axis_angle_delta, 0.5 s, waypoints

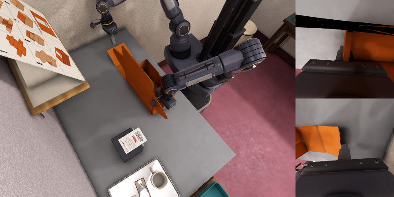R 469 -356 863, 0 26 -97, 1 -97 -26, 0. L 465 162 847, 0 0 -100, 1 -100 0, 9. Base. Camera 779 392 1685, -29 -33 -90, -82 57 5

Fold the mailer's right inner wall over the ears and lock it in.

right position: -0.2 0.8 -3.1; rotation: -0.10 -0.42 0.90 0.7; gripper: 0.0
left position: 0.0 0.0 0.0; rotation: 0.23 0.89 0.40 0.2; gripper: 0.7
base: 0.0 0.0 0.0
